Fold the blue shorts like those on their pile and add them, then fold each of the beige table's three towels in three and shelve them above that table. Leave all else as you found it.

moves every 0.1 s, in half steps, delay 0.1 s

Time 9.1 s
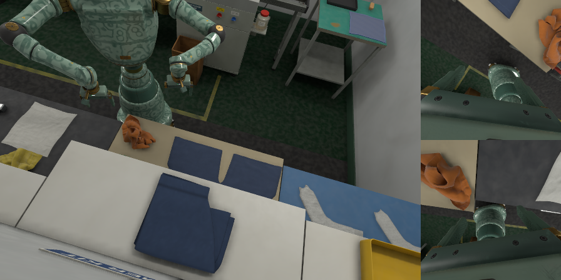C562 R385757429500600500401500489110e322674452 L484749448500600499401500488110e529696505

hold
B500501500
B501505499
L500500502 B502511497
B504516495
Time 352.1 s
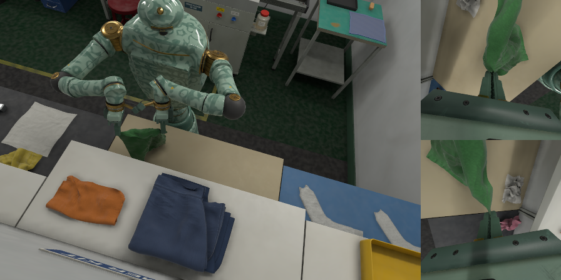C562 R422727374491590458506458409002e364705421 L470727378498591459494541591003e538669376

R491442515484524494500 L491442463484528500500
R493444514486524493500 L490444461484526500500
R495448512486522493500 L491450465484524500500
R494456510488520493500 L492456469485522500500
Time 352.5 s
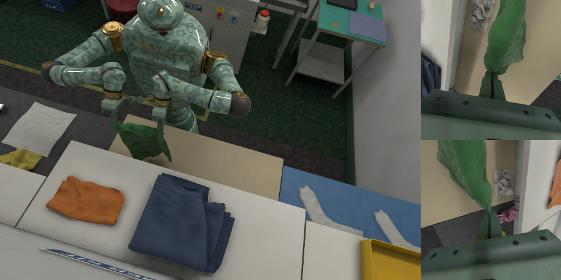C562 R420715377487585449488448416002e361692422 L468715370490586449512552585003e543668378

R496468507490514494500 L492466475489516499500
R497478505493510498500 L494478483494512500500
R499488502 L496488493496506499500
hold
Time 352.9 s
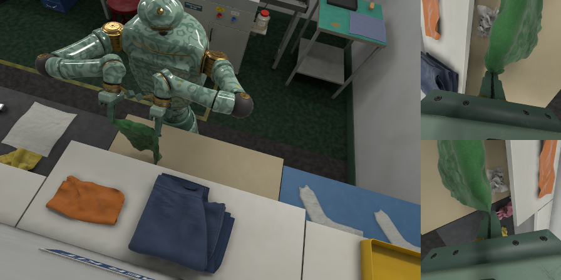C562 R419709378485582445478443421002e360683423 L467708366485582445522557579003e545669378

L500498500498500500500
hold
hold
L500500502
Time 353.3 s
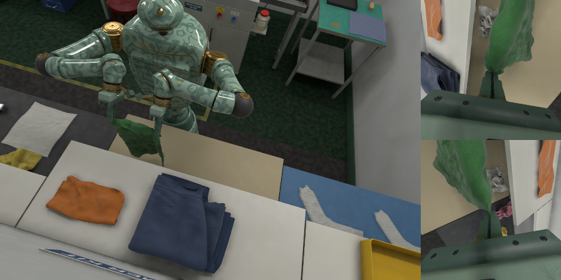C562 R419709378485582445478443421002e360683423 L467708365484582445522558579003e545669378

hold
hold
hold
hold
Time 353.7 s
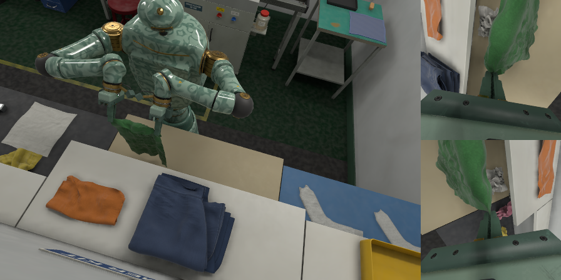C562 R419709378485582445478443421002e360683423 L467708365484582445522558579003e545669378

hold
R500498502
hold
hold
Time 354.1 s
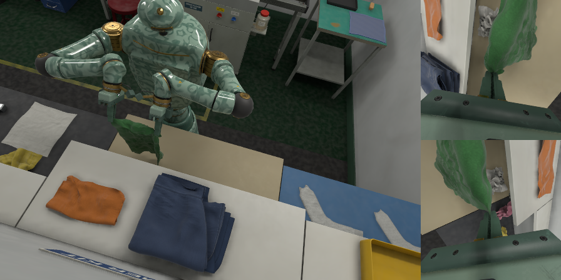C562 R419709378485582445478443421002e360683423 L467708365484582445522558579003e545669378

hold
hold
hold
hold
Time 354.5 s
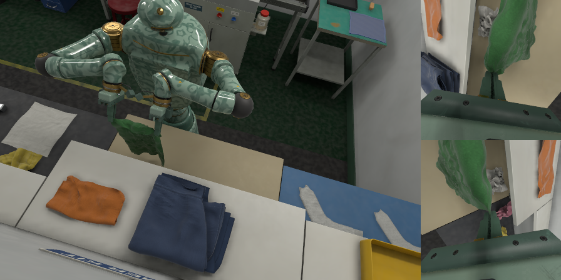C562 R419709378485582445478443421002e360683423 L467708365484582445522558579003e545669378

hold
hold
hold
hold
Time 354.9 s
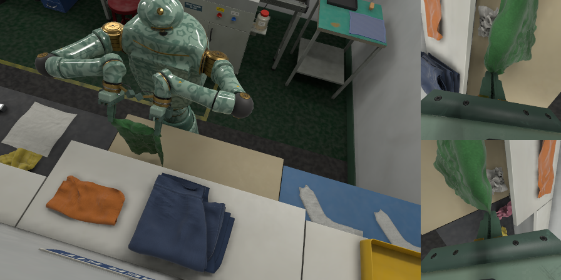C562 R419709378485582445478443421002e360683423 L467708365484582445522558579003e545669378

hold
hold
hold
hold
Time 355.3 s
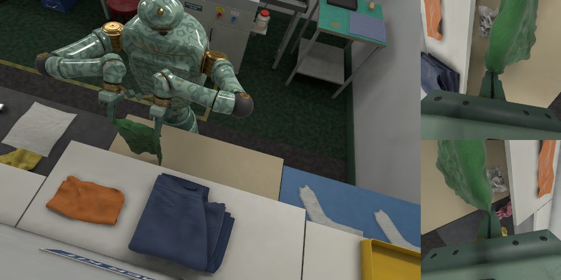C562 R419709378485582445478443421002e360683423 L467708365484582445522558579003e545669378

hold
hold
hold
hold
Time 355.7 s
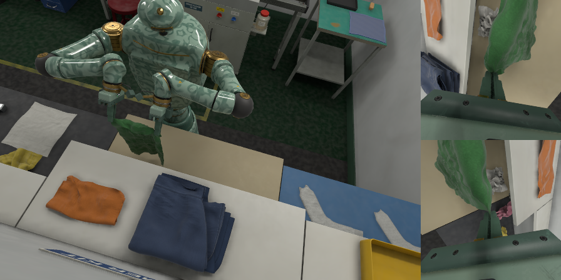C562 R419709378485582445478443421002e360683423 L467708365484582445522558579003e545669378

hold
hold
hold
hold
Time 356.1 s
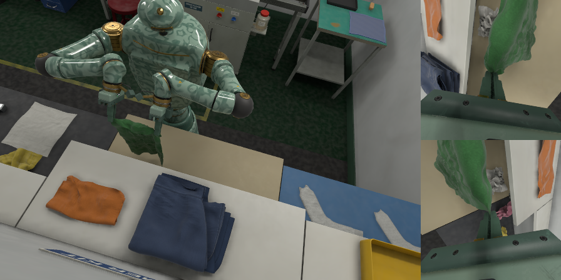C562 R419709378485582445478443421002e360683423 L467708365484582445522558579003e545669378

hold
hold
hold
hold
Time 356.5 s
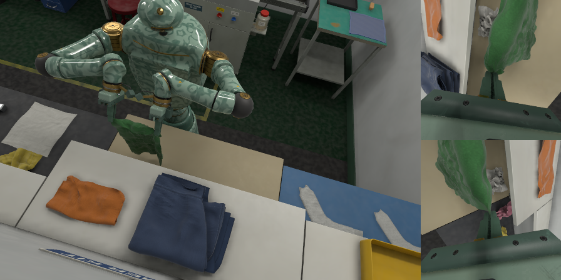C562 R419709378485582445478443421002e360683423 L467708365484582445522558579003e545669378

L502498501
R497498503e498508500 L506498500
R495498503 L508498498
R495498503 L508498498
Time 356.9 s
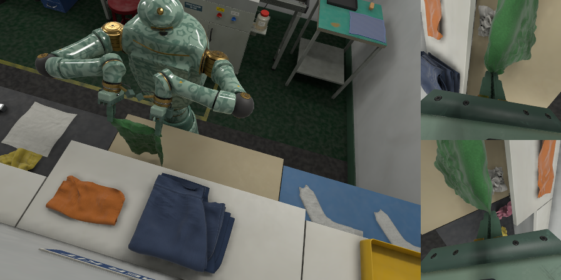C562 R419708379485582445478443421002e360684423 L468708365484582445522558579003e546669378

R495498503500502500500 L508498500
R493496504 L508498500
R493498504 L508496500
R493498504 L508496500
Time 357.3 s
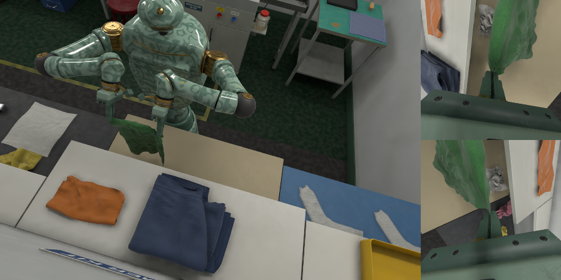C562 R418708379484582445478443421002e359683424 L469708365484582445522558579003e548669378

R502500500 L498500500
R504500499
hold
hold
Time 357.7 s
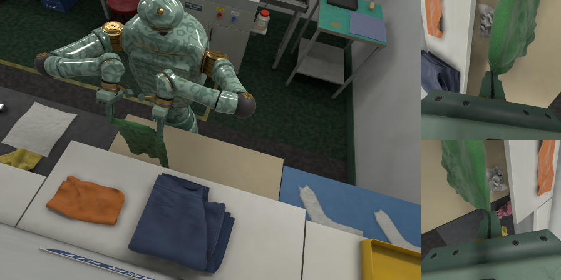C562 R418708379484582445478443421002e359683424 L469708365484582445522558579003e548669378

R500498502
hold
hold
hold
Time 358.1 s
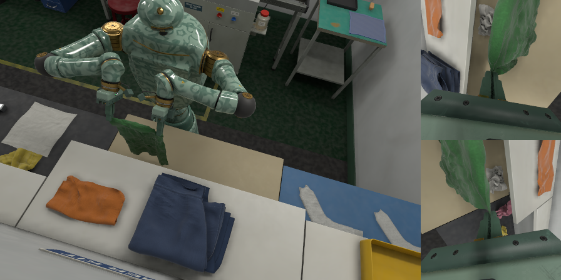C562 R418708379484582445478443421002e359683424 L469708365484582445522558579003e548669378

hold
hold
hold
hold
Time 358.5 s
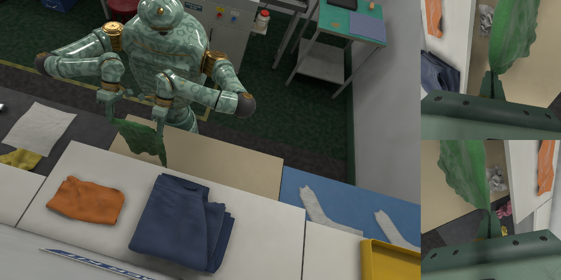C562 R418708379484582445478443421002e359683424 L469708365484582445522558579003e548669378

hold
hold
hold
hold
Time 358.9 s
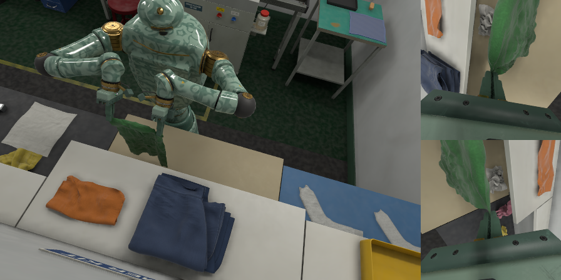C562 R418708379484582445478443421002e359683424 L469708365484582445522558579003e548669378

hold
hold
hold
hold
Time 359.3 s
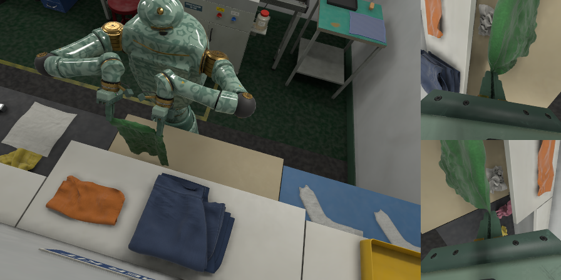C562 R418708379484582445478443421002e359683424 L469708365484582445522558579003e548669378

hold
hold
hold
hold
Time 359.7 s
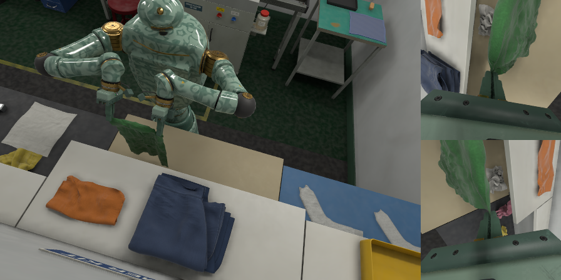C562 R418708379484582445478443421002e359683424 L469708365484582445522558579003e548669378

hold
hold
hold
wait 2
R500500498 L500498500 B499500500
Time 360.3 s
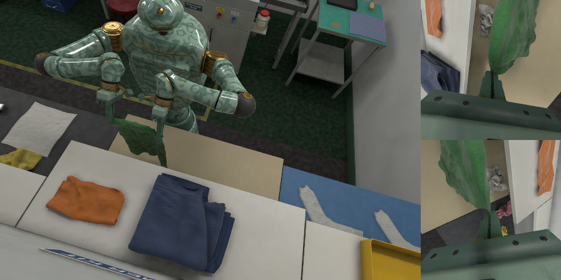C562 R418708379484582445478443421002e359683424 L469708365484582445522558579003e548669378

R499500496 L499498496 B498500500
R497498495 L499498494 B496500500
R496498493 L498500492 B495500500
R496498491 L498500490 B494500500
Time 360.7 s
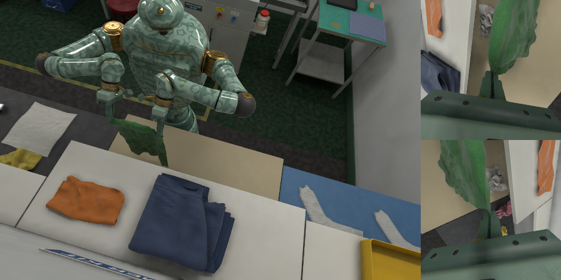C562 R418708379484582445478443421002e359684425 L469708365484582445522557579003e548669379

R497498488 L497498486 B493500500
R496500485 L494498485 B491500500
R496498483 L494498483 B490500500
R493498481 L495498481 B489500500
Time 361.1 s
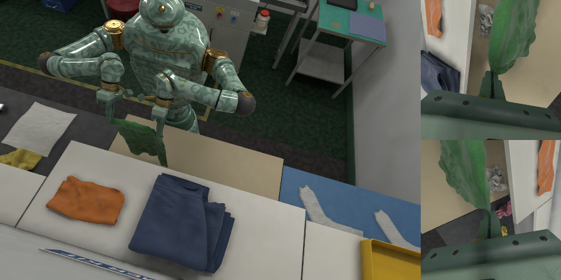C562 R418708379484582445478443421002e360685427 L469708365485582445522557579003e548670382

R493498479 L495500479 B488500500
R492500477 L494500477 B487500500
R492498475 L494498475 B487501500
R491498473e508524492 L491498473500502500500 B486501500
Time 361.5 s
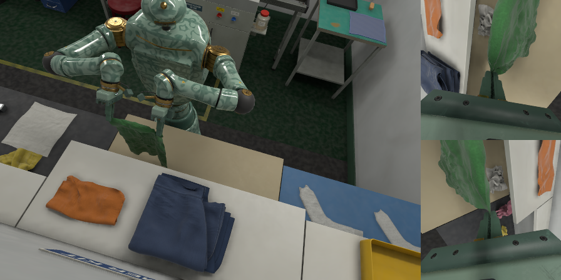C562 R418708379484582446478443421002e362688431 L469708365485582445522557579003e548672386

R493500473e508524492 L493500471 B485500500
R491500471498500500500 L491500471 B484500500
R489498472 L489496472 B484500500
R490498469 L491498471 B484500500
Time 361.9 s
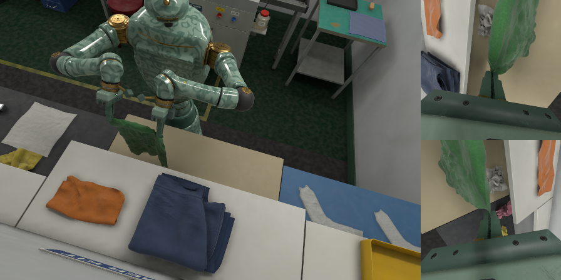C562 R418708379484582445478443421002e366692436 L469708364484582445523557579003e549675391

R492498469 L492500469 B483500500
R492498467 L492500467 B483500500
R490498469 L490498469 B483500500
R490498469 L490498469 B483500500
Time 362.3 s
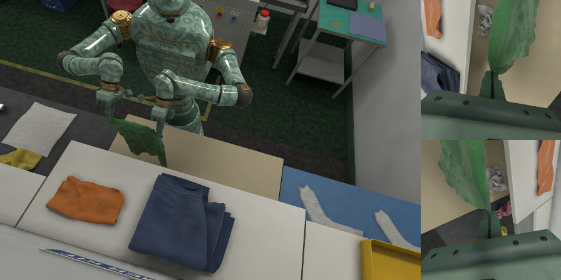C562 R418708379484582445478443421002e370695441 L469708365484582445523557579003e548677397

R490498469 L490498468 B483501500
R490498469e516518492 L492498469 B483501500
R493500471 L492498469 B483500499
R491498471 L491498471 B484500500
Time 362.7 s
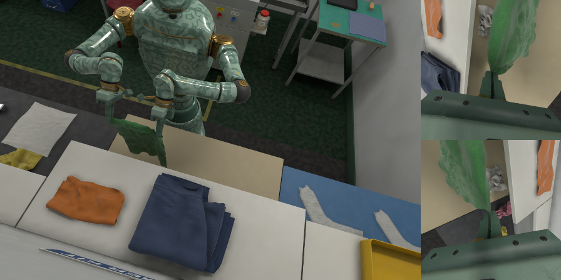C562 R418708379484582445478443421002e377699448 L469708365484582445523557579003e547679404

R489498472 L489498474 B485500500
R491500471 L491500471 B485500500
R494500475 L493500473 B486500500
R492498477 L494498477 B486500500
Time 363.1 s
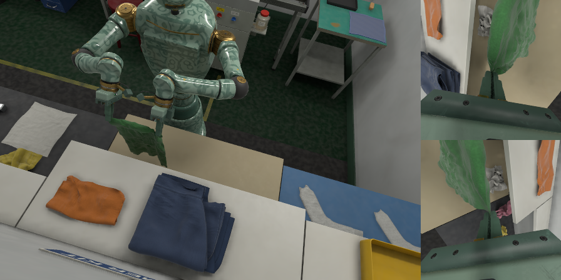C562 R417708379484582445478443421002e380700451 L468708365484582445523557579003e546680408

R492498477 L493498479 B487500500
R493498479 L493498479 B488500500
R495498481 L495498479 B490500500
R496498483 L496498483 B491500500
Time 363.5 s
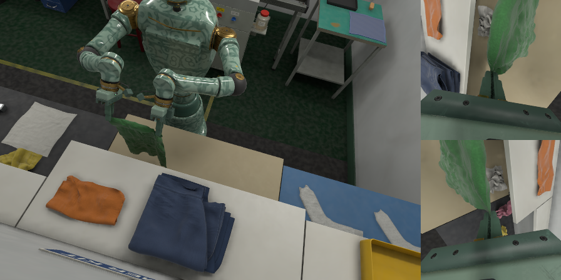C562 R417708379484582445478443421002e384700455 L468708365484582445523557579003e545681413

R494498485 L495498487 B492500500
R495498489 L495498489 B493500500
R498498492 L498498490 B494500500
R498500492 L498500492 B495500500
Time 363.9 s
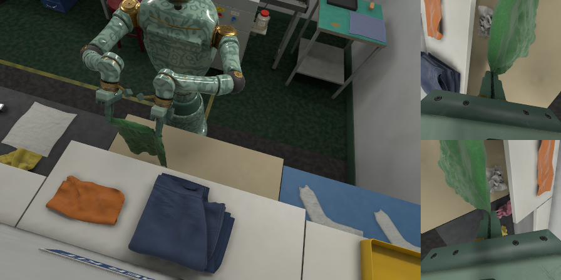C562 R417708379484582445478443421002e387700458 L468708365484582445523557579003e543681416

R499500494 L499500494 B496500500
hold
R498498500 L500498500
hold
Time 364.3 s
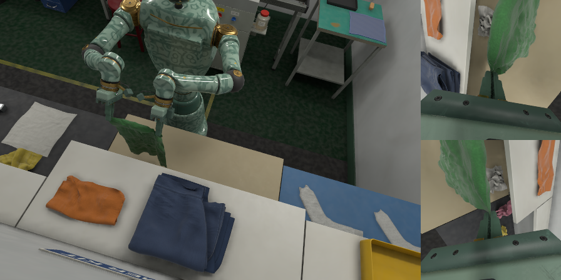C562 R417708379484582445478443421002e388700459 L468708365484582445523557579003e543682418

hold
R500498502
hold
hold
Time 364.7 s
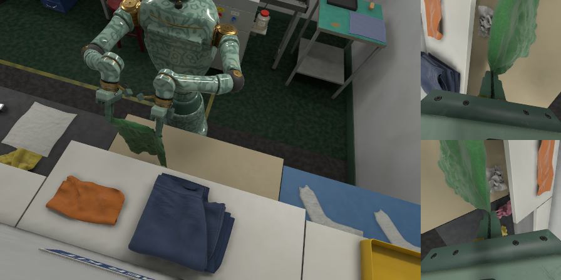C562 R417708379484582445478443421002e388700459 L468708365484582445523557579003e543682418

hold
hold
hold
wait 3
R502500500 L500508500
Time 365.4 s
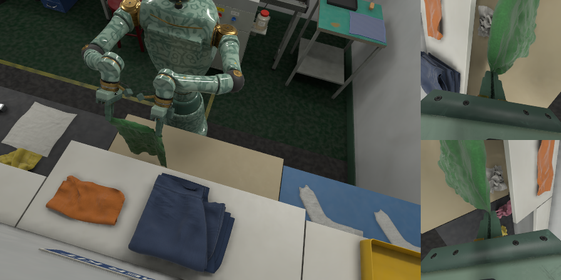C562 R417708379484582445478443421002e388700459 L468708365484582445523557579003e543682418

R503502497502500500500 L501518498502500500500
R505506497504500499500 L503530497504500499500
R505510497506500499500 L504538499504500499500
R504524501510500498500 L503544503508498498500
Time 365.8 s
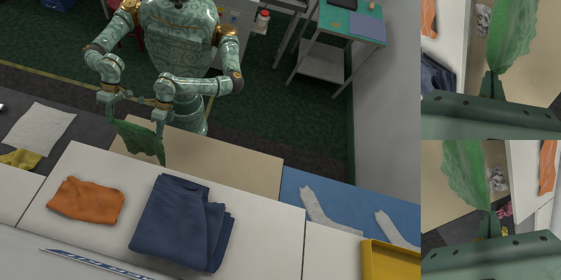C562 R418709378485583447477444420002e389700458 L469713364485583447523555580003e543684418

R502534510511500495500 L502548510514498497500
R505536519515500494500 L505540519515500494500
R508530531517500496500 L508530531515500494500
R511522545517500496500 L513520542515500496500
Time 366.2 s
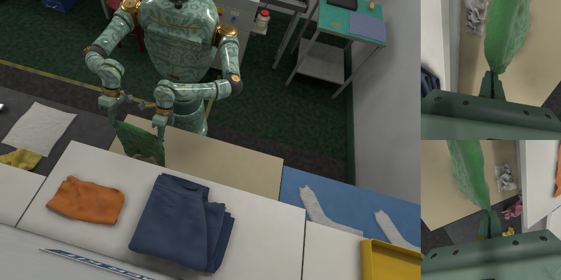C562 R419716381487588455476453415002e389701458 L469722367488588454524547585003e543687417

R513516552515500496500 L517516549515500496500
R513512552514500497500 L515512552515500496500
R513510552514500497500 L515510550513500495500
R513510550514500497500 L514510548513500495500
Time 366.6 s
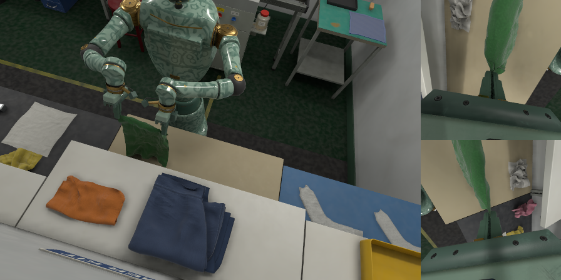C562 R422720391490593464475463411002e386701460 L472725377490593464525537589003e546687418

R515510550514500497500 L514512548514500497500
R512512548512500497500 L514514548512500497500
R512516546512500497500 L514516546512500497500
R511520545512500497500e486504510 L513520544512500497500
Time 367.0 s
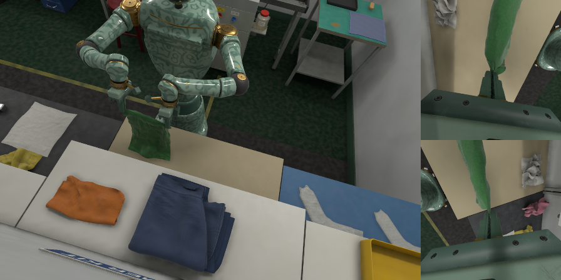C562 R424723401492596472474471408002e381699462 L475729387492596472526529592003e549686418

R513524544512500497500 L513524542512500497500
R513528542511500495500 L512528540511500495500
R511530543512500497500 L510530541513500495500
R510534541512500497500 L510532539512500497500
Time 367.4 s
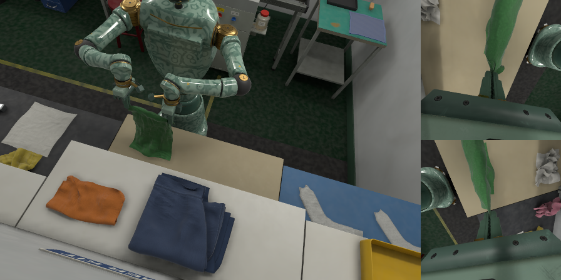C562 R427728410495598479473479406002e378700465 L478734396495598480526521594003e552687418

R510532539512500497500 L512534538512500497500
R512532538512500497500 L512534538512500497500
R510532539512500497500 L509532537512500497500
R509534537512500497500 L509532535512500497500
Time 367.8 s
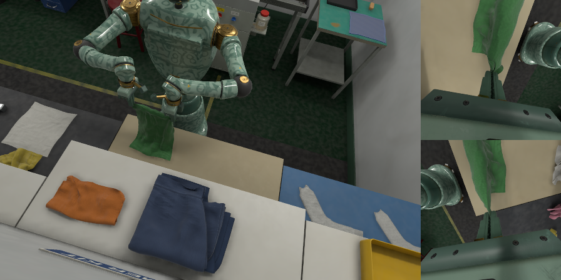C562 R429736419496599487473487405002e376702466 L480741404496599488526513596003e553690419

R509534535511500495500e498526507 L511534534512500497500
R510536532511500495500 L511536534510500498500
R511538534512500497500 L511536534510500498500
R509536535512500497500 L510536532511500495500
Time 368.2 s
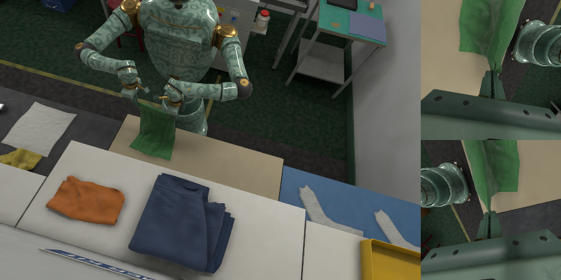C562 R431743426499600496473496404002e375707468 L482749411498600495527505596003e555694419

R508536533510500498500 L508536533511500495500
R508538533510500498500 L508536533512500497500
R508536533510500498500 L510536531510500498500
R508536533510500498500 L510536531510500498500
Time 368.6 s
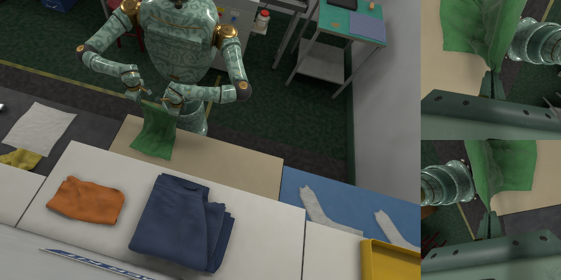C562 R433752433501600503473503404002e374711470 L483757418501600503527496596003e555698419

R508536533510500498500 L508536531510500498500
R508536533510500498500e503532512 L508536531508500498500
R508536531510500498500 L510536531508500498500
R509532529508500498500 L509532529508500498500
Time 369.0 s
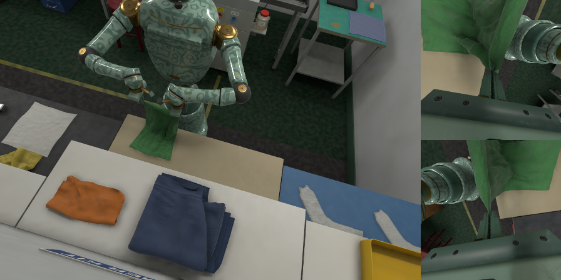C562 R435760440503599510473510404002e374717473 L485765424503600510526490596003e556703420

R508528525506500499500 L508528523508502498500
R505522519506500499500 L504520517506500499500
R502514514 L503514514504500499500
hold
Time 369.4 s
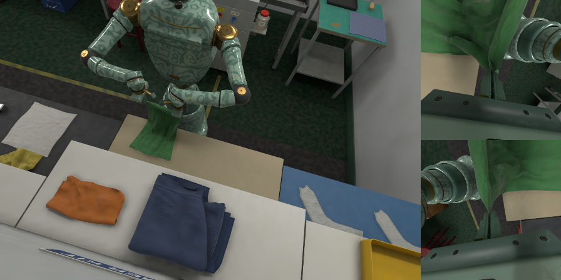C562 R437766445504599515473515405002e374722475 L487771429504599515527485595003e556707421

R500502502
hold
L500500500
hold
R500498502 L500500502
